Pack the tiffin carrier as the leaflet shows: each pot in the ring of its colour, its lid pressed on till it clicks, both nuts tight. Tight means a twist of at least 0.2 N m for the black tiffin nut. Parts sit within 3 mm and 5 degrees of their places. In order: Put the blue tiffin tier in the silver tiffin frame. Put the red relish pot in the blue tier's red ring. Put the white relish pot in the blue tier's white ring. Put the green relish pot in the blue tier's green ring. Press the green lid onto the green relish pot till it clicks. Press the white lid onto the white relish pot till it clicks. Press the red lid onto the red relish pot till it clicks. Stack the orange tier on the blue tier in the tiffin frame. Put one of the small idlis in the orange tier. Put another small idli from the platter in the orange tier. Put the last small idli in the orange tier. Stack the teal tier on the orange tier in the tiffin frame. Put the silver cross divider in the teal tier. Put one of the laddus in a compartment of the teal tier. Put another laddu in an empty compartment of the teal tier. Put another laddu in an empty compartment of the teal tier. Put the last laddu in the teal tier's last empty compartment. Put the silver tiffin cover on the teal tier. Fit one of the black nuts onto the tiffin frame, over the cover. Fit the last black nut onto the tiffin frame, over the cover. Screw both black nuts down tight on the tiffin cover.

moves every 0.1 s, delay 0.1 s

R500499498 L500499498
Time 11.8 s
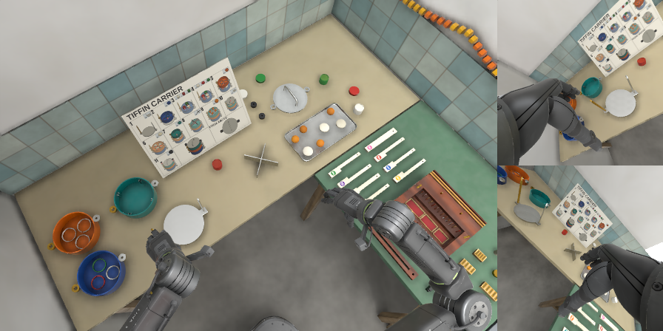C568 R562728307500600500434500575081t513490603i518589604m503590605r489590602l476588586e628718246 L450722282500600500566500425080t513510603i518411604m503410605r489410602l476412586e431682195

B501497500
B505490501
B511481503
B517472505
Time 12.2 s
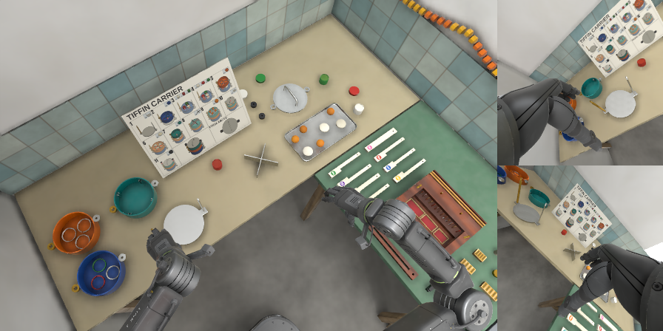C568 R563728310500600500434500575081t513490603i518589604m503590605r489590602l476588586e629718251 L451722284500600500566500425080t513510603i518411604m503410605r489410602l476412586e433682200

B521463506
B525456506
B528451507
B531447508
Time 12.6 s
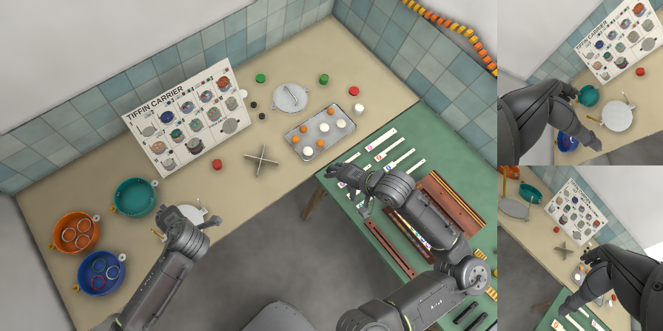C568 R567728332500600500432500574081t513490603i518589604m503590605r489590602l476588586e634718273 L456722304500600500568500426080t513510603i518411604m503410605r489410602l476412586e439682218

B532444508
B533442508
B532443508
B531446508
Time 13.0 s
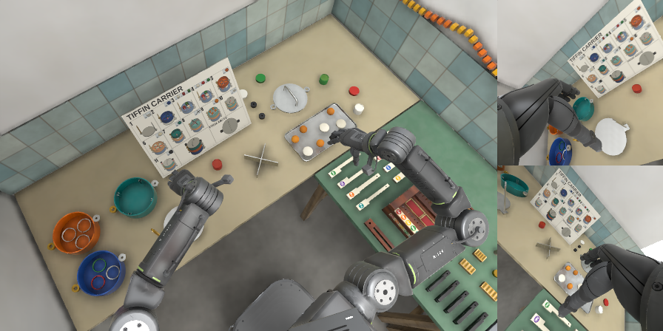C568 R572728360500600499431500572081t513490603i518589604m503590605r489590602l476588586e640718302 L462722329500600500569500428080t513510603i518411604m503410605r489410602l476412586e446682242

B528451508
B525456507
B521463505
B516471504
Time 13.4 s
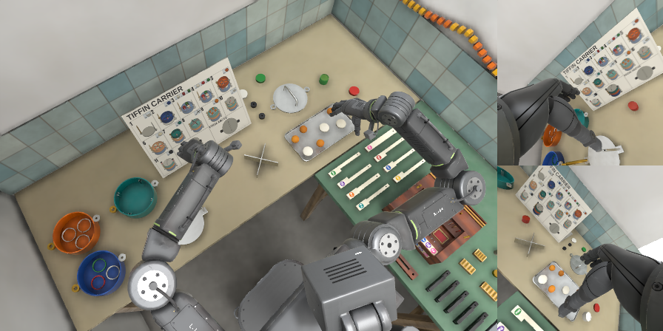C568 R575728382500600499429500570081t513490603i518589604m503590605r489590602l476588586e645718325 L466722349500600500571500429080t513510603i518411604m503410605r489410602l476412586e452681261

B511480503
B506490502
hold
hold
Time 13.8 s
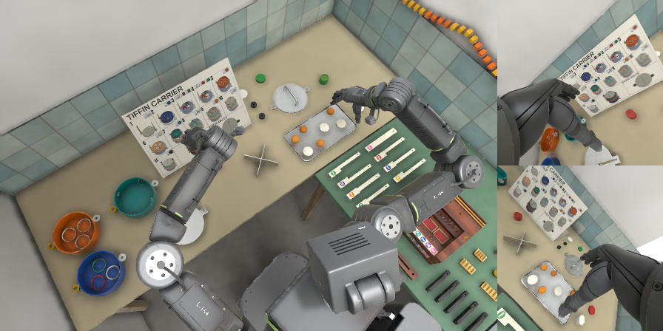C568 R576728388500600499429500570081t513490603i518589604m503590605r489590602l476588586e646718332 L467722354500600500571500430080t513510603i518411604m503410605r489410602l476412586e453681266

hold
hold
R501501502
hold
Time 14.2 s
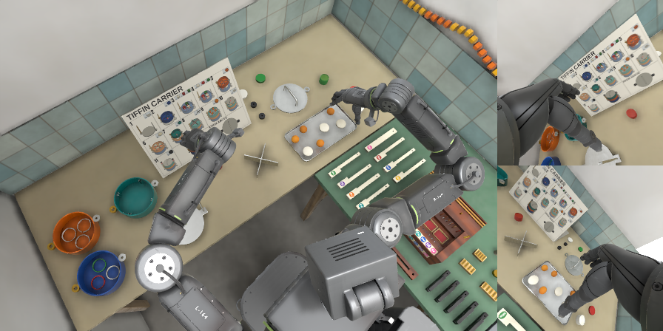C568 R576728388500600499429500570081t513490603i518589604m503590605r489590602l476588586e646718332 L467722354500600500571500430080t513510603i518411604m503410605r489410602l476412586e453682266

hold
hold
hold
hold
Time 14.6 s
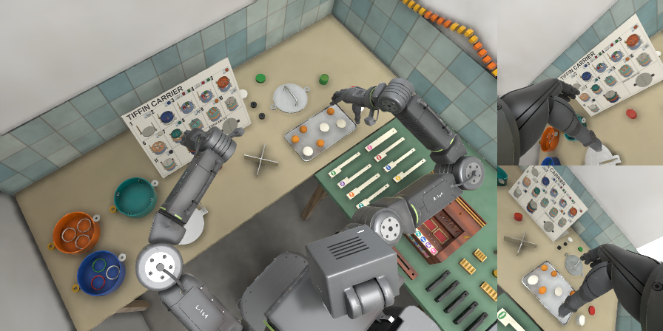C568 R576728387500600500429500570081t513490603i518589604m503590605r489590602l476588586e646718332 L466722353500600500571500430080t513510603i518411604m503410605r489410602l476412586e453682266

hold
L495502492t500497501i500503501m500503500r500503500l500502501e496496493
L487504483501501501500t500492501i500509501m500509500r500509500l500506503e489493483
L476508470502503501500t500488501i500512501m500512500r500512500l500508504e476499470
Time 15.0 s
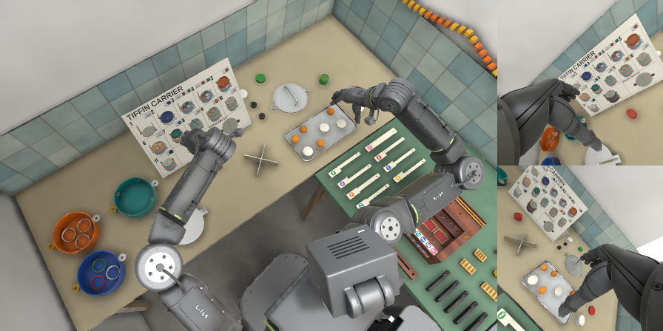C568 R576728388500600500429500570081t513490603i518589604m503590605r489590602l476588586e646718332 L465723352500600500571500430079t513507604i518415605m503414605r490414602l476415587e452681264

L466511459502504502500t500488500i500512500m500512500r500512500e467505457
L460515451503505502500t500489500i500511500m500512500r500512500l501506503e463510448
L457516447503505503500t500489500i500511500m500512500r500512500l501509502e465512442
L456517446503505503500t500488500i500511500m500512500r500512500l500510502e468514438
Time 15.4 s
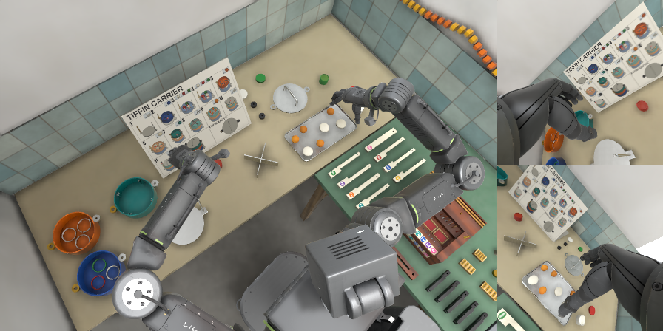C568 R576728387500600500429500570081t513490603i518589604m503590605r489590602l476588586e646718332 L453727338497600504567505426049t513492605i518431606m503430605r490430602l477425592e441683248

L455517445502505503500i500503500m500501500r500505500l500509500e473516436
L455517445502505502500t500501500i500502500m500501500l499498499e478518434
L455518445502505502500t500498500i500502500m500503500r500502500l499500498e483519432
L455517445503505502500t500491498i500507499m500505499l500504499
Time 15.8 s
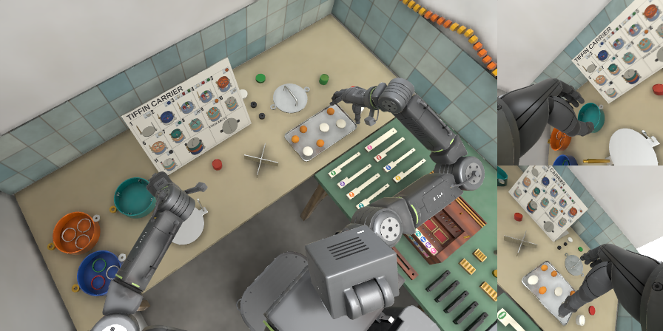C568 R576728387500600500429500570081t513490603i518589604m503590605r489590602l476588586e646718332 L438733321494600507563509423038t513486605i518436606m503435605r490436602l477431592e433688226

L455517445503505502500t500498500i500502500m500502500l500500499
L455517445503505502500t500495499i500503499m500502499l500503500
L455518445503505502500t500503500i500498500m500500501
L455517445503505503500t500502500
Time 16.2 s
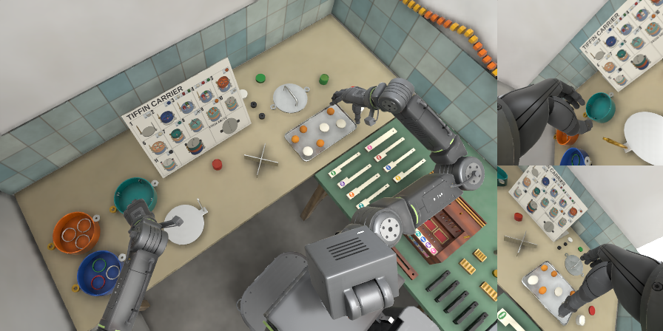C568 R576728387500600500429500570081t513490603i518589604m503590605r489590602l476588586e646718332 L424739303492599511558514419028t513480604i518440605m503439605r490438602l477435592e432696204

L455518445503505503500
L455517445503505503500
L456518446503505502500m500500499
L456519447503505502500
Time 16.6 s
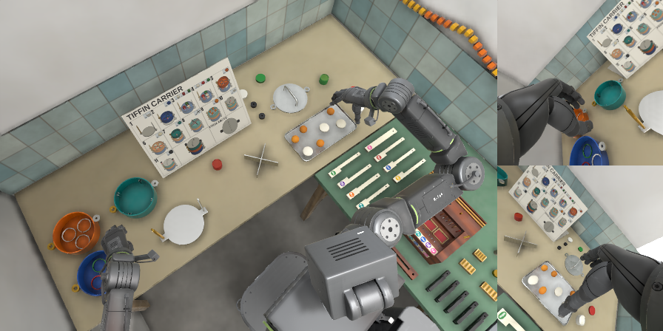C568 R576728387500600500429500570081t513490603i518589604m503590605r489590602l476588586e646718332 L409744286490598515552518417032t513483604i518438605m503438606r490438602l477436592e437704185

L457522448503505502500
L458527450504505502500
L461533453503504502500
L466540458503504502500
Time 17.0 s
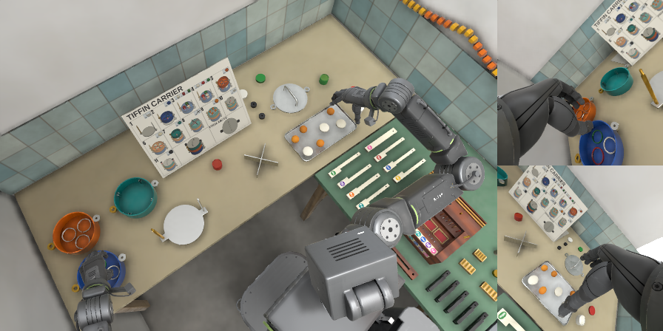C568 R576728387500600500429500570081t513490603i518589604m503590605r489590602l476588586e646718332 L395753270490597520547522414032t513483604i518438605m503438605r490438602l477436592e442708175

L470546464502503502500
L476551471502503502500
L481555477
L488558483501501501500e492507510
